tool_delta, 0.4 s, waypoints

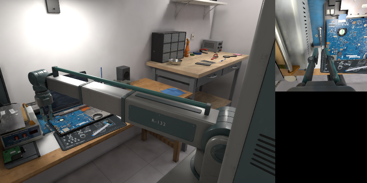R -475 492 814, 0 100 1, 74 0 68, 17. Base. Camera 576, 0 38 92, 100 -1 0

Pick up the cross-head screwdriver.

R502497503500500499500
